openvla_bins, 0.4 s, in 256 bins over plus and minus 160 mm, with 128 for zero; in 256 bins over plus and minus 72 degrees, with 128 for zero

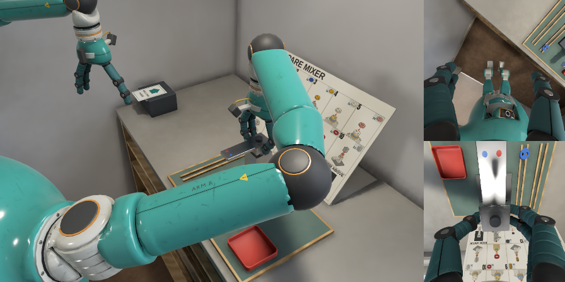R 114 4 816, 2 78 62, -50 -53 68, 41, tips 0 -28 145, 12 30 146, -12 30 146. L -278 -125 864, 3 78 62, 89 26 -37, 126, tips 0 75 145, 12 -74 147, -12 -74 147. Base. Camera 714, -3 -78 -62

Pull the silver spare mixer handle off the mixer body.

128 118 120 128 128 128 54 128 128 128 128 128 128 128 128 128 128 128 128 128 128 128 255 128 128 128 128 128 128 128 128 128 128 128 128
